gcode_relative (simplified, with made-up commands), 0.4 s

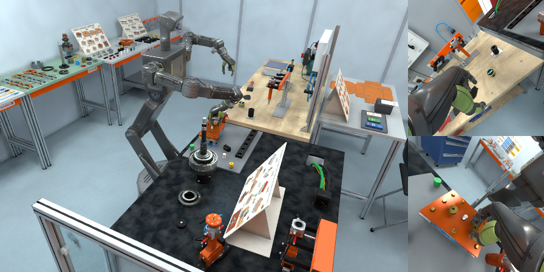R 432 -143 951, -1 -2 -100, -97 -24 1, 16, tips 14 31 124, 24 61 125, 6 63 125, -10 40 61, -21 39 55. L 317 398 1066, 0 0 -100, -99 17 0, 34, tips 15 -13 124, 15 -80 125, 6 -43 74, -10 -40 66, -21 -39 60. Base. Camera 940 -1587 1834, -31 78 -54, 92 39 3

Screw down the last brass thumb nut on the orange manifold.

T1 G91 G1 X-1.0 Y-0.7 Z-1.0 A-0.1 B-0.4 C-44.7 S0.7
T1 M100 (ring) 0.1 0.8 -3.1
T1 M100 (little) -0.9 0.9 -2.5
T2 G91 G1 X0.0 Y-0.4 Z0.1 A0.0 B0.0 C0.0 S33.8
